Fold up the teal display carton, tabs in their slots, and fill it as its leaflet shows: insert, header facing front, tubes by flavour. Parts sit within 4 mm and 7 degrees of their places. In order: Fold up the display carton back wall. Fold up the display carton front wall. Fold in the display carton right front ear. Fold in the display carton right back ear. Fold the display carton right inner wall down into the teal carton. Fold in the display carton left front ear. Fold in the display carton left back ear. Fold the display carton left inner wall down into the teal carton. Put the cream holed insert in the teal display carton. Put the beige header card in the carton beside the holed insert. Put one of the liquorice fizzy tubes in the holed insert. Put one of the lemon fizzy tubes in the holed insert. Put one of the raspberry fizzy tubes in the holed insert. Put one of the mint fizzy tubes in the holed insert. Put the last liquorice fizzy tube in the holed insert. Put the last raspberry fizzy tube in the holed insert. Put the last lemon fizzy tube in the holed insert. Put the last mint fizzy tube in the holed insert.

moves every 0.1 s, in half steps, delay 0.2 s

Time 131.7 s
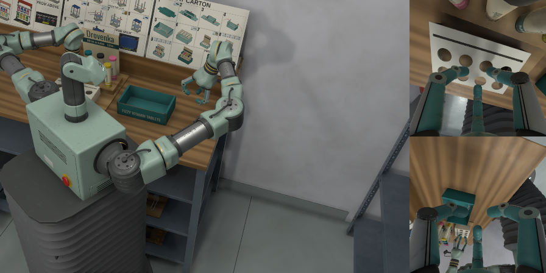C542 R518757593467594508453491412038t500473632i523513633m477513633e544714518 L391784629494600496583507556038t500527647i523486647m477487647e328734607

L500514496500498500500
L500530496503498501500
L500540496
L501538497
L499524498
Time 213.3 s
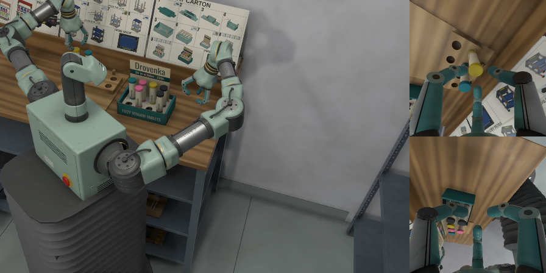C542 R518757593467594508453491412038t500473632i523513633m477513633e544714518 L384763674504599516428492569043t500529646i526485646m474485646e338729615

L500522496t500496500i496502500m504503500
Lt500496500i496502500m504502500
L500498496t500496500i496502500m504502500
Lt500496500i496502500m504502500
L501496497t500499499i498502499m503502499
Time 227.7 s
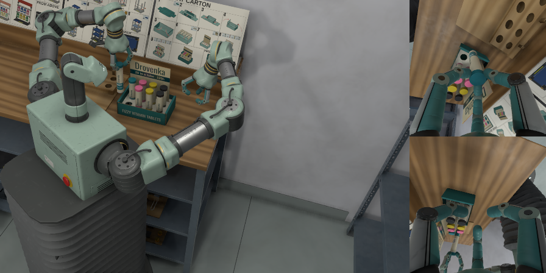C542 R518757593467594508453491412038t500473632i523513633m477513633e544714518 L442748622504599516428492569027t500521646i518489646m481489646e377715629

L537536475
L520534485
L506520493
hold
hold
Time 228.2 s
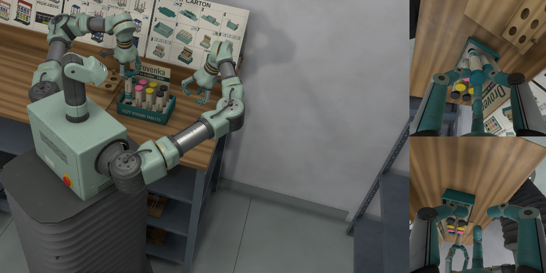C542 R518757593467594508453491412038t500473632i523513633m477513633e544714518 L450755617504599516428492569027t500521646i518489646m481489646e385719631

hold
hold
L500506496
L502516495499500503500
L502526495
L501530497i485510492m517511491
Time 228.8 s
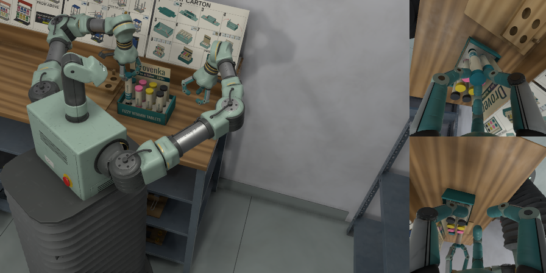C542 R518757593467594508453491412038t500473632i523513633m477513633e544714518 L450756617504599515428492569027t500521646i518489646m481489646e385720631

L501540497
L499548498
L498546496
L499536498
L501518497
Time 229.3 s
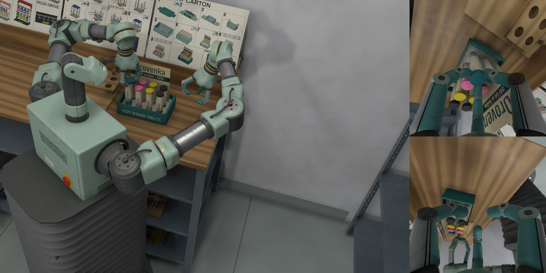C542 R518757593467594508453491412038t500473632i523513633m477513633e544714518 L450767617503599515428492569027t500521646i519489646m481490646e385727632

L501506497
hold
hold
Lt500494497i492504496m509506496
Lt500501500i499500500m501500500
L500498496t500501500i501499500m499499500
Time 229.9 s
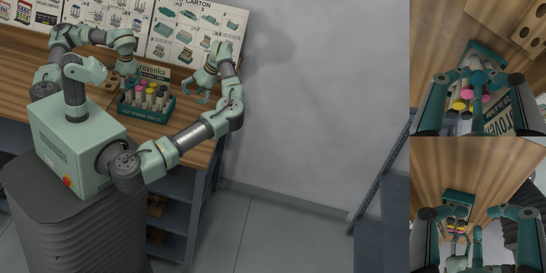C542 R518757593467594508453491412038t500473632i523513633m477513633e544714518 L450769617503599515428492569028t500522646i519489646m481490646e385729632

Lt500502500i502499500m498498500
Lt500502500i503499500m498499500
Lt500502500i502499500m498499500
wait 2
L498496496
hold
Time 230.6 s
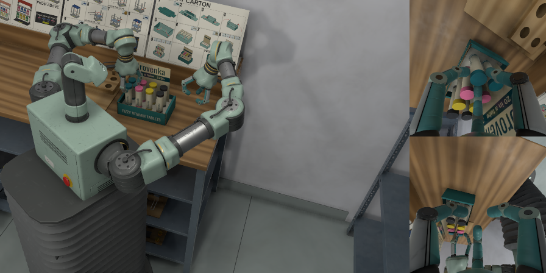C542 R518757593467594508453491412038t500473632i523513633m477513633e544714518 L450769617503599515428492569035t500525646i522488646m478488647e385729632

L498486494
L499470494
L492454492
L482448488m499499500
L456450478t500501500i501499500
L428454466
L407456456t500501500
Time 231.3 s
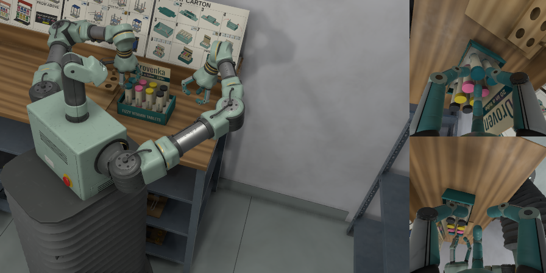C542 R518757593467594508453491412038t500473632i523513633m477513633e544714518 L447761615503599515428492569036t500526646i522487646m477487647e383723632

L399458452
L407462456t500501500
L428470466
L455480476
L479488487
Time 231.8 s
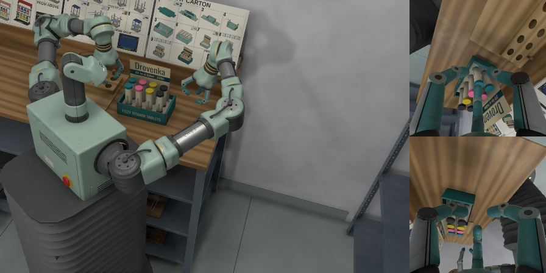C542 R517757592467594508453491412038t500473632i523513633m477513633e544714518 L428753607504599515428492569038t500527646i523487646m477487647e367719628

hold
hold
hold
L515492504
L534486513
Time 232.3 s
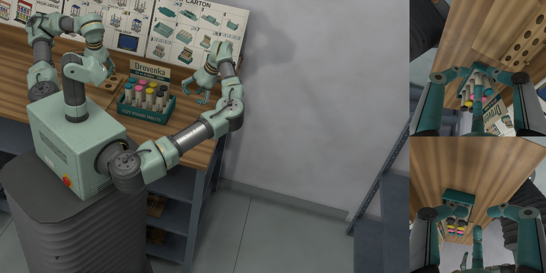C542 R518757593467594508453491412038t500473632i523513633m477513633e544714518 L424751605503599515428492569038t500527646i523487646m477487647e365719627

L562478528
L584472538502500499500e562466508
L599466547
L604464549
L605462550502498499500
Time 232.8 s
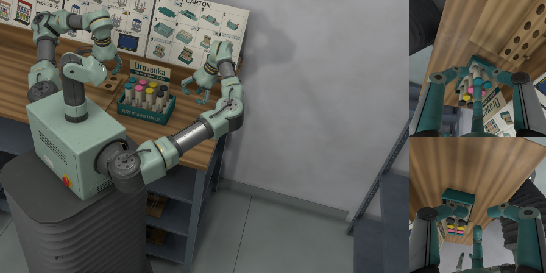C542 R518757593467594508453491412038t500473632i523513633m477513633e544714518 L435748611503599515428492569038t500527646i523487646m477487647e376713629

L605464550
L605470555
L602480558503500497500
L590492557
L572504550
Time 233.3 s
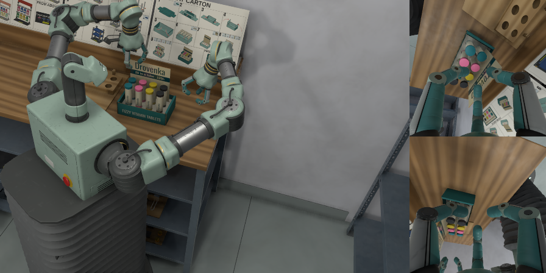C542 R518757593467594508453491412038t500473632i523513633m477513633e544714518 L459741623503599515427492568038t500527646i523487646m477487647e395706628

L547524532
L525540517
L509550505
L502544499
L499528498500500500500
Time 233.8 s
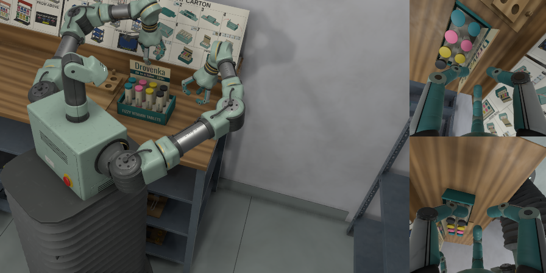C542 R518757592467594508453491412038t500473632i523513633m477513633e544714518 L472745632504599516427492568038t500527646i523487646m477487647e403710629

hold
hold
hold
hold
L498498496
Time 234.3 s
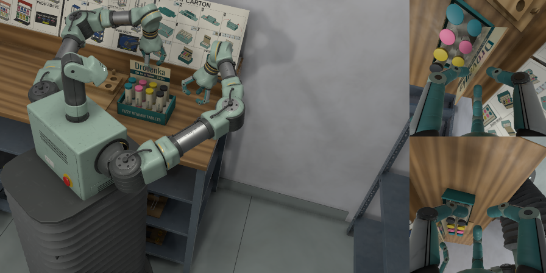C542 R518757592467594508453491412038t500473632i523513633m477513633e544714518 L472750633504599516427492568038t500527646i523487646m477487647e402712629

L500498500
L500498504
L501498508
L502496510
L501496508
L501496508
L502498506
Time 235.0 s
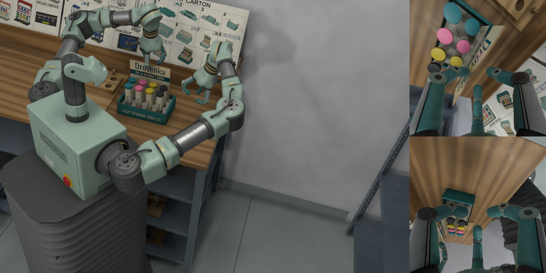C542 R518757593467594508453491412038t500473632i523513633m477513633e544714518 L472751635504599516427492568038t500527646i523487646m477487647e403712629

L502498506
L502496504
L501496502
L500496500
hold
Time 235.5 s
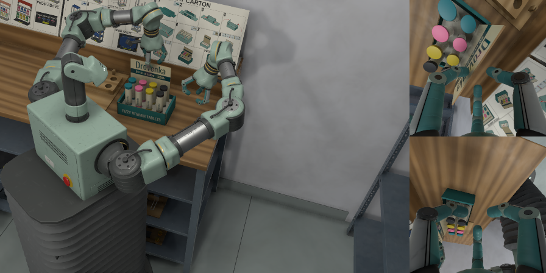C542 R518757593467594508453491412038t500473632i523513633m477513633e544714518 L473751637504599516427492568038t500527646i523487646m477487647e403712629

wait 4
L499498498
hold
hold
L497496493502502499500
L498494490
L497490488
L497482488
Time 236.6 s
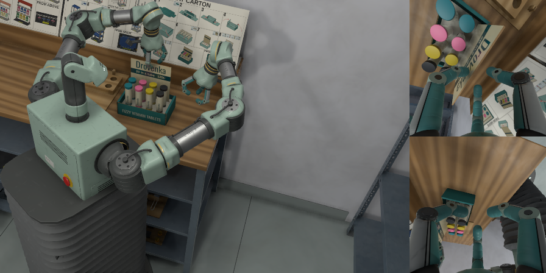C542 R518757593467594508453491412038t500473632i523513633m477513633e544714518 L472751637504599516428492569038t500527646i523487646m477487647e402712629

L498464490
L497446493
L490440491
L479448487
L452466475
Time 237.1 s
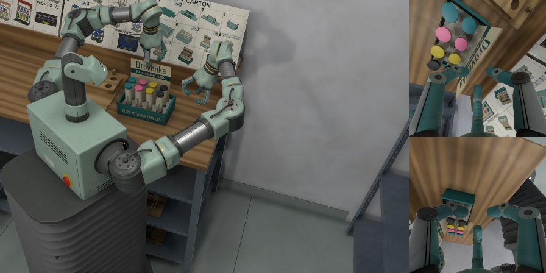C542 R518757593467594508453491412038t500473632i523513633m477513633e544714518 L472744635504599517428492569038t500527646i523487646m477487647e402707628

L428482466
L407490456
L395492450
L390492448
L389492446
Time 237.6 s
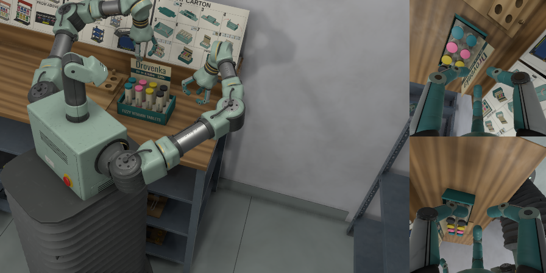C542 R518757592467594508453491412038t500473632i523513633m477513633e544714518 L459738629505598517428492569038t500527646i523487646m477487647e388705628

L392494447
L400492450
L419494459
L441494469
L468496481e474496491
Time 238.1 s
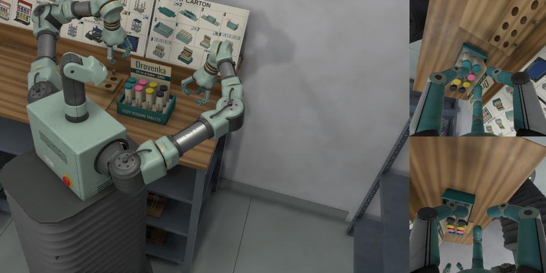C542 R518757593467594508453491412038t500473632i523513633m477513633e544714518 L434737618505598517428492569038t500527646i523487646m477487647e368707625

hold
hold
hold
hold
hold
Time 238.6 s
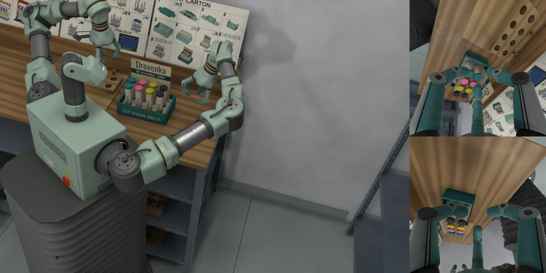C542 R518757593467594508453491412038t500473632i523513633m477513633e544714518 L429737615504599517428492569038t500527646i523487646m477487647e365707624

hold
hold
hold
hold
hold
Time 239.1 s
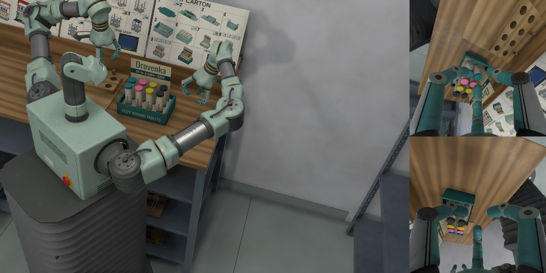C542 R518757593467594508453491412038t500473632i523513633m477513633e544714518 L429737615504599517428492569038t500527646i523487646m477487647e365707624

hold
hold
hold
hold
hold
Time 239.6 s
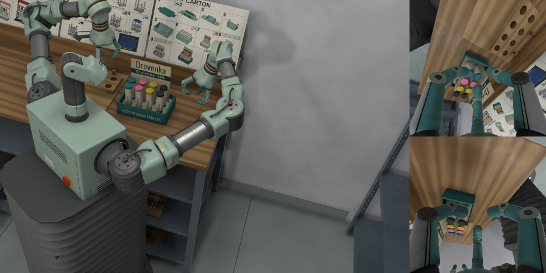C542 R518757593467594508453491412038t500473632i523513633m477513633e544714518 L429737615504599517428492569038t500527646i523487646m477487647e365707624

done
